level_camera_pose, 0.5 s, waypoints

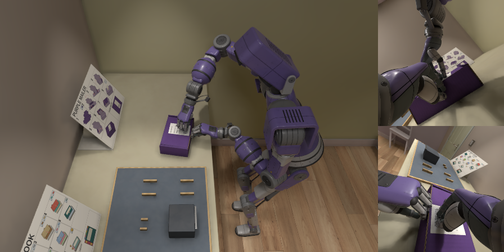R -1 1126 1012, -1 100 -1, -49 -1 -87, 7, tips 13 37 123, 21 58 125, 4 60 125, -13 60 122. L 45 1159 993, -70 70 11, 70 71 -11, 2, tips 15 -38 124, 21 -56 125, 4 -54 124, -12 -56 122. Base. Camera 2048, 1 74 67, 100 -1 0
R500782503499600499451499413007t500500500i500500500m500500500r500500500 L511790498430570511570571489002t500500500i500500500m500500500r500500500 B500500500

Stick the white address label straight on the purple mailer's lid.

R501783503500600500452500412010t502498500i500501500 L511790498430571511570571489005m500494503
